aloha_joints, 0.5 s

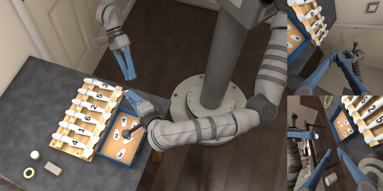R joints 65 38 -75 99 -100 54 -153, 559 14 191, 14 76 -64, 21 -65 -73, 16. L joints 55 35 -47 69 149 -90 36, 617 110 234, -4 -93 -37, -9 -36 93, 1. Camera 837 631 1217, -23 -44 -87, -84 54 -5
[0.955, 0.617, -0.823, 1.204, 2.596, -1.579, 0.624, 0.00, 1.140, 0.660, -1.303, 1.726, -1.753, 0.947, -2.678, 0.13]

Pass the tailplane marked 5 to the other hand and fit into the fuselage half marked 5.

[0.679, 0.700, -0.697, 1.488, 2.570, -1.183, 0.634, 0.00, 0.900, 0.766, -1.052, 1.725, -1.343, 0.858, -2.807, 0.13]
